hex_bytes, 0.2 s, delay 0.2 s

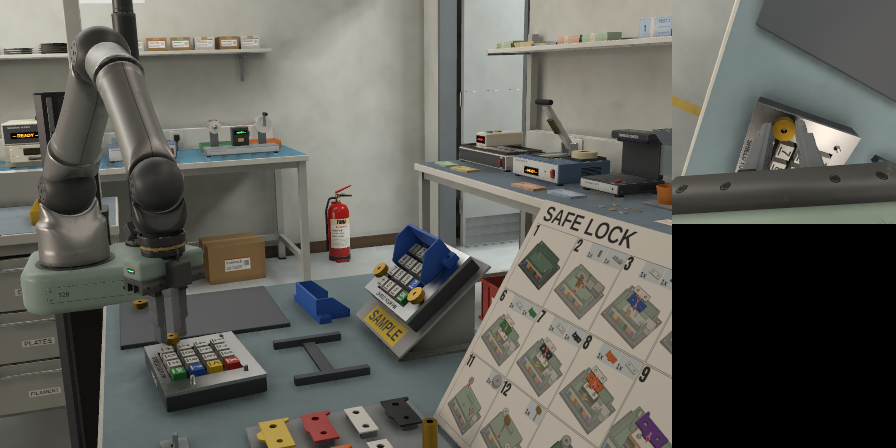R -262 376 1003, 0 100 0, 66 0 75, 24. Base. Camera 428, -1 21 98, 100 3 0

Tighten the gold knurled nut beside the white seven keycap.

800800800800800800A70800800800
